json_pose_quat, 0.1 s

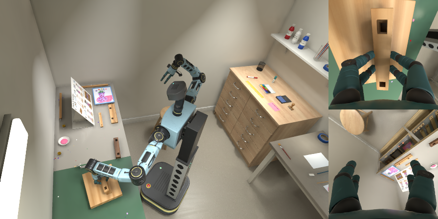R 321 -333 479, 35 0 -94, 0 100 0, 112, tips 19 -66 131, 19 66 131, -19 66 131, -19 -66 131. L 295 544 126, -13 -20 -97, -54 -81 24, 27, tips 19 20 130, 19 -24 132, -19 -23 132, -19 20 131. Base. Camera -297 1052 1589, 28 -65 -70, -86 -50 12
{"right": {"position": [0.321, -0.333, 0.479], "rotation": [0.176, 0.000, 0.984, 0.002], "gripper": 0.112, "thumb": [0.019, -0.066, 0.131], "index": [0.019, 0.066, 0.131], "middle": [-0.019, 0.066, 0.131], "ring": [-0.019, -0.066, 0.131]}, "left": {"position": [0.295, 0.544, 0.126], "rotation": [0.115, 0.950, -0.288, -0.036], "gripper": 0.027, "thumb": [0.019, 0.020, 0.130], "index": [0.019, -0.024, 0.132], "middle": [-0.019, -0.023, 0.132], "ring": [-0.019, 0.020, 0.131]}, "base": [0.000, 0.000, 0.000]}

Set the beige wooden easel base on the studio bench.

{"right": {"position": [0.321, -0.334, 0.478], "rotation": [0.177, 0.000, 0.984, 0.002]}, "left": {"position": [0.296, 0.544, 0.113], "rotation": [0.098, 0.951, -0.293, -0.032], "gripper": 0.012, "thumb": [0.019, -0.009, 0.116], "index": [0.019, 0.019, 0.106], "middle": [-0.019, 0.020, 0.105], "ring": [-0.019, -0.020, 0.106]}}
